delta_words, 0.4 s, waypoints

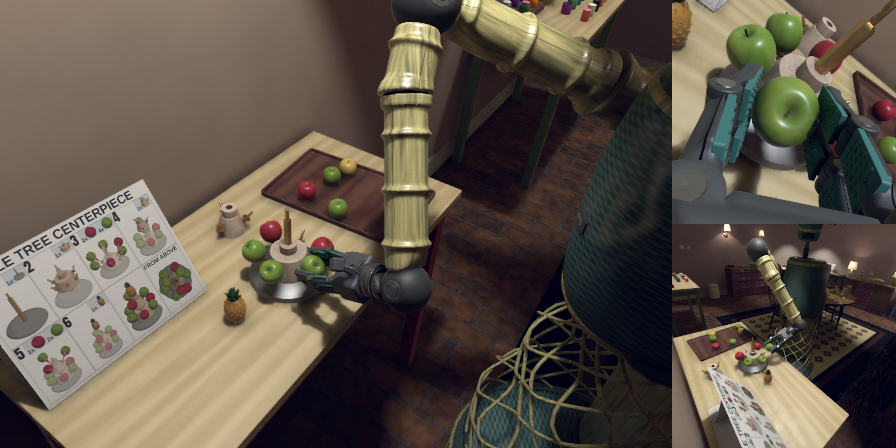R -17 759 747, -70 41 58, 49 -32 81, 44. Camera 866, 2 65 76, 100 -3 0

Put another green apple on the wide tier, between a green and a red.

R left 1 down 9 away 7 tipaway 0 close 10
